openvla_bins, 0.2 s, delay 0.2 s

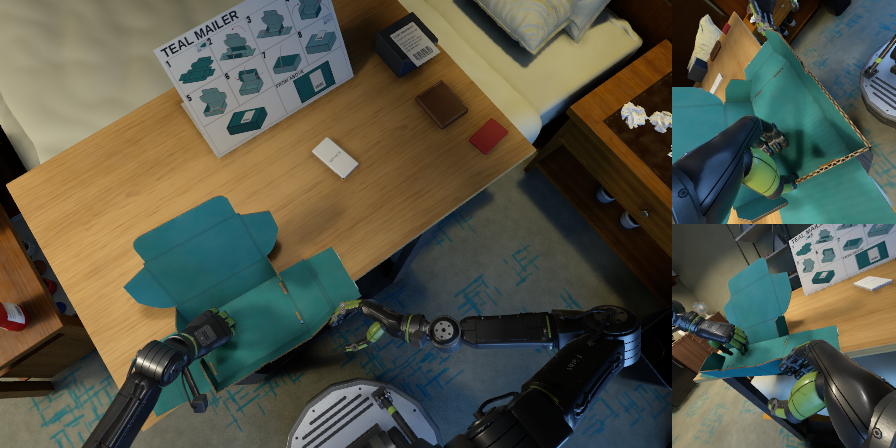R 13 238 1056, -80 53 29, -47 -84 27, 43, tips 15 17 125, 21 75 125, 4 76 126, -13 77 122, -28 78 109. L -271 255 1073, -27 27 93, -78 50 -37, 40, tips 15 -20 124, 21 -74 125, 4 -74 125, -13 -75 122, -28 -77 109. Base. Camera 1125, 1 -30 -95

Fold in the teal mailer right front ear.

107 129 125 128 128 128 101 128 132 127 128 125 127 128 126 127 128 127 128 128 126 128 128 128 128 128 128 128 138 128 128 128 128 128 128 128 128 128 128 128 128 128 128 128 128 128 128
